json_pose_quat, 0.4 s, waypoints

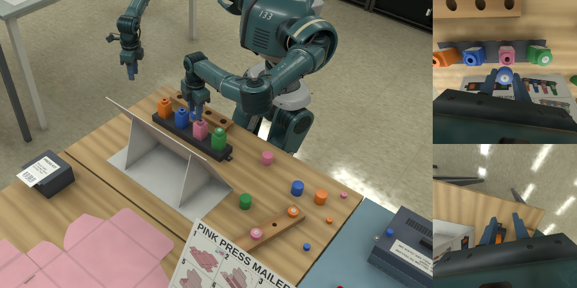R 478 -253 996, 0 2 -100, -64 -77 -1, 33. L 372 61 1001, 0 1 -100, -13 99 1, 34. Base. Camera 934 1147 2050, -37 -61 -70, -88 48 4
{"right": {"position": [0.478, -0.253, 0.996], "rotation": [0.007, -0.941, 0.339, 0.004], "gripper": 0.033}, "left": {"position": [0.372, 0.061, 1.001], "rotation": [0.002, -0.066, 0.998, 0.006], "gripper": 0.034}, "base": [0.000, 0.000, 0.000]}

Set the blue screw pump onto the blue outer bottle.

{"right": {"position": [0.478, -0.253, 0.997]}, "left": {"position": [0.380, -0.019, 0.996], "rotation": [0.005, -0.255, 0.967, 0.005], "gripper": 0.001}}
